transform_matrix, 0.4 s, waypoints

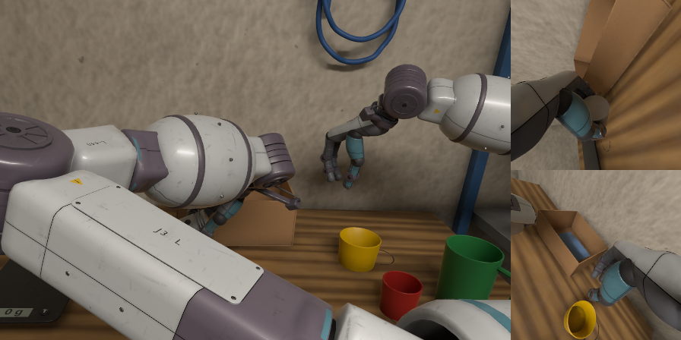R 770 115 1097, 0 0 -100, 88 47 -1, 26, tips 21 35 153, 30 81 155, 6 82 154. L 697 439 998, -9 59 -80, -99 -11 3, 58, tips 22 -20 153, 30 -98 154, 6 -99 155. Camera -117 417 1447, 93 -11 -35, -9 -99 7
right matrix: -0.468 0.884 -0.004 0.770 0.884 0.468 -0.004 0.115 -0.002 -0.005 -1.000 1.097; gripper: 0.026; thumb: 0.021 0.035 0.153; index: 0.030 0.081 0.155; middle: 0.006 0.082 0.154
left matrix: 0.075 -0.993 -0.087 0.697 -0.800 -0.112 0.589 0.439 -0.595 0.026 -0.804 0.998; gripper: 0.058; thumb: 0.022 -0.020 0.153; index: 0.030 -0.098 0.154; middle: 0.006 -0.099 0.155

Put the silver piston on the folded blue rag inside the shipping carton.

right matrix: -0.466 0.885 -0.002 0.769 0.885 0.466 -0.005 0.115 -0.003 -0.004 -1.000 1.098; gripper: 0.027
left matrix: 0.067 -0.996 -0.051 0.720 -0.966 -0.077 0.249 0.430 -0.252 0.032 -0.967 1.061; gripper: 0.044; thumb: 0.022 -0.039 0.150; index: 0.029 -0.086 0.153; middle: 0.006 -0.092 0.153
